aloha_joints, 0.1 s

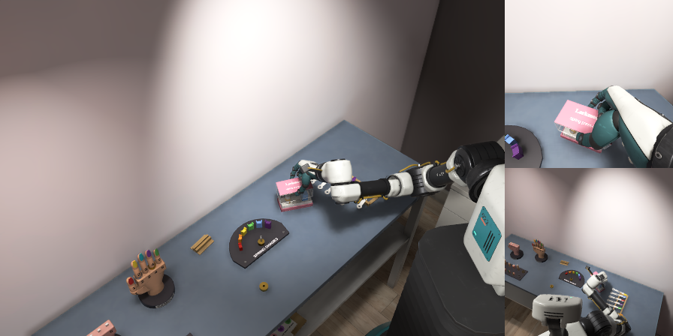R joints -1 36 116 -8 -89 101, 435 -472 107, 44 -4 -90, 10 -99 10, 34, tips 15 12 125, 15 78 125, 6 45 62, -10 42 56, -22 42 51. Torso joints 320. Base. Camera 663 578 1262, -6 -70 -71, -99 12 -4
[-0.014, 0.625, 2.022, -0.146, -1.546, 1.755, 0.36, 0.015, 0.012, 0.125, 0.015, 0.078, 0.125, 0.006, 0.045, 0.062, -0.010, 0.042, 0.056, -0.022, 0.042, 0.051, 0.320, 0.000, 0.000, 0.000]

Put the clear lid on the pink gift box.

[-0.019, 0.613, 2.010, -0.158, -1.529, 1.755, 0.20, 0.016, 0.025, 0.123, 0.016, 0.067, 0.124, 0.006, 0.045, 0.062, -0.011, 0.042, 0.056, -0.021, 0.041, 0.051, 0.320, 0.000, 0.000, 0.000]
